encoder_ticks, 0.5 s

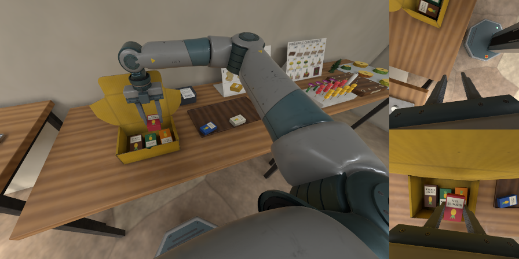R joints 100 19 -92 98 -81 90 -92, 583 -28 152, -1 0 -100, -17 -99 0, 53. L joints 129 71 -99 136 119 -100 1, 368 347 260, 0 0 -100, -91 -41 0, 45. Torso joints 607. Base. Head -23 47. Camera 128 -30 551, 62 -27 -74, -39 -92 0
3180,2269,997,3160,1128,3069,1000,53,3512,2857,926,3592,3398,905,2057,45,607,0,0,2048,1784,2588

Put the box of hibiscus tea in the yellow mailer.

3144,2106,991,3015,1097,3048,968,48,3512,2854,926,3592,3399,906,2059,45,607,0,0,2048,1784,2588
